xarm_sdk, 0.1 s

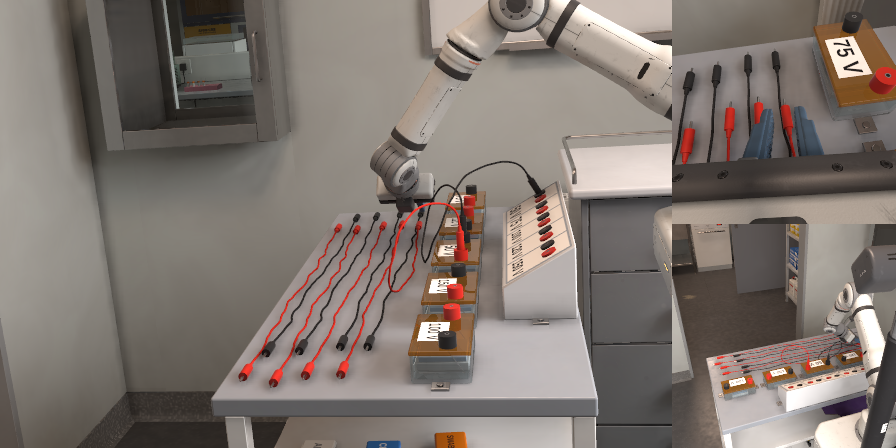R 629 -261 58, -3 -82 -57, -100 3 1, 21. Camera 351 1624 516, 22 -94 -25, -97 -21 -9
arm.set_servo_cartesian([628.7, -261.2, 58.0, 179.4, -55.1, -91.3])
arm.set_gripper_position(163)

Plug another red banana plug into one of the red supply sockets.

arm.set_servo_cartesian([627.4, -268.2, 51.8, 180.2, -55.2, -91.5])
